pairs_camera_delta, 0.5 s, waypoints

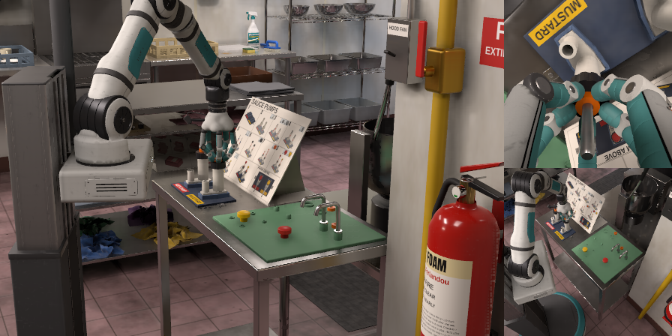R -108 -35 2303, 0 96 28, 90 -12 42, 23, tips 0 -19 146, 18 -6 146, 11 16 145, -12 16 145, -19 -6 146. Base. Camera 756, 0 -96 -28

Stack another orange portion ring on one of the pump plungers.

position x=+1 y=-26 z=-7 grip=+5 thumb thumb_x=+0 thumb_y=-3 thumb_z=+0 index index_x=+4 index_y=-2 index_z=+0 middle middle_x=+2 middle_y=+3 middle_z=+0 ring ring_x=-1 ring_y=+2 ring_z=+1 little little_x=-3 little_y=-1 little_z=-1 | base forward=+0 left=+0 turn_left=+0.0
